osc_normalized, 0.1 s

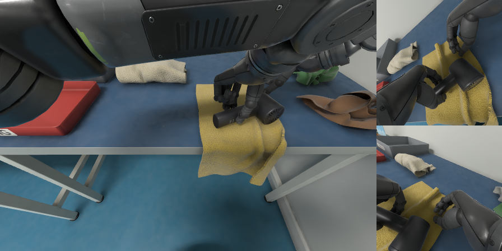R 657 -202 809, -17 43 -89, 93 38 1, 6, tips 15 36 125, 24 57 125, 6 57 125, -10 40 66, -21 39 60. L 566 -114 811, -17 0 -99, -95 -26 16, 23, tips 15 -27 124, 24 -67 126, 7 -65 125, -10 -40 61, -21 -39 55. Base. Head 0 20. Camera 333 -2 1033, 66 0 -75, 0 -100 0

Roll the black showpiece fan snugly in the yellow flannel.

[0.000, 0.000, 0.000, 0.000, 0.000, 0.000, 0.87, 0.000, 0.000, 0.000, 0.000, 0.000, 0.000, 0.000, 0.000, 0.000, 0.000, 0.000, 0.000, 0.000, 0.000, 0.000, 0.000, 0.001, 0.009, 0.000, 0.000, 0.000, 0.82, 0.000, 0.000, 0.000, 0.000, 0.000, 0.000, 0.000, 0.000, 0.000, 0.000, 0.000, 0.000, 0.000, 0.000, 0.000, 0.000, 0.000, 0.000, 0.000, 0.000]
